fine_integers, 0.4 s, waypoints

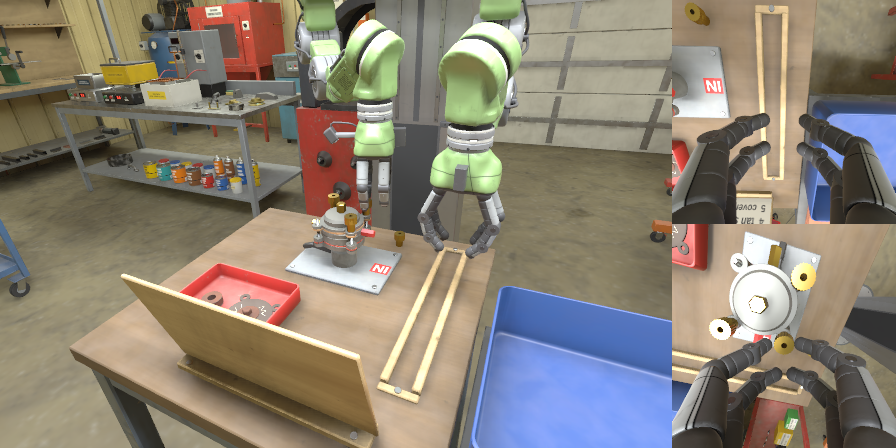R 371 54 957, 0 0 -100, -96 -28 0, 24, tips 18 -20 147, 18 20 147, -18 10 143, -18 -10 143. L 450 221 946, 0 -1 -100, 0 100 -1, 31, tips 19 24 146, 18 -24 146, -18 -24 147, -18 24 146. Base. Camera 973 296 1251, -77 -42 -47, -45 89 -5
37106,5369,95675,-25155,18779,1,2388,1817,-2027,14704,1842,1961,14651,-1842,999,14299,-1842,-999,14296,45005,22144,94583,-45,31398,-93,3133,1873,2359,14625,1842,-2374,14637,-1842,-2355,14666,-1842,2355,14625,0,0,0

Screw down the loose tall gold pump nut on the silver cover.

35864,4275,95703,-30956,5292,35,2472,1817,-2003,14694,1842,2060,14650,-1842,1910,14622,-1842,-1900,14619,45018,22136,94590,-45,31397,-91,3133,1918,2342,14626,1842,-2337,14635,-1842,-2384,14674,-1842,2338,14633,-4,9,0
